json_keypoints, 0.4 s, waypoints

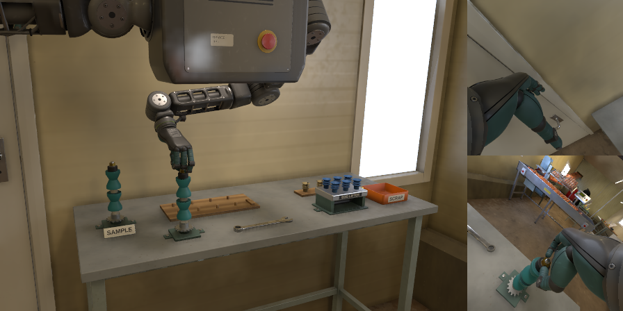R 199 48 191, -9 -1 -100, -97 -21 9, 12, tips 17 28 106, 18 67 108, 6 43 74, -10 40 66. L 456 444 598, 0 0 -100, -100 0 0, 96, tips 15 12 123, 21 -106 124, 4 -106 125, -13 -107 122. Base. Camera -863 361 509, 89 -40 -23, -41 -91 1
{"right": {"points": [209.5, 49.0, 310.6, 214.8, 51.1, 189.6, 183.6, 44.4, 192.4], "thumb": [17.1, 27.8, 106.3], "index": [17.7, 66.5, 108.2], "middle": [6.3, 43.1, 73.9], "ring": [-10.0, 40.3, 65.8]}, "left": {"points": [456.2, 443.6, 718.1, 398.1, 443.8, 598.2, 514.1, 443.9, 598.1], "thumb": [15.0, 12.0, 123.1], "index": [21.1, -105.6, 124.2], "middle": [4.0, -106.2, 125.3], "ring": [-12.6, -106.9, 121.5]}, "base": [0.0, 0.0, 0.000]}

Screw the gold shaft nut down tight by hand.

{"right": {"points": [201.4, 54.2, 310.6, 204.2, 59.3, 189.7, 190.0, 30.4, 192.4], "thumb": [17.9, 28.1, 106.1], "index": [16.9, 66.5, 108.2], "middle": [6.3, 43.2, 73.2]}, "left": {"points": [456.2, 443.8, 718.2, 398.2, 443.8, 598.2, 514.2, 443.8, 598.3]}, "base": [0.0, 0.1, 0.000]}
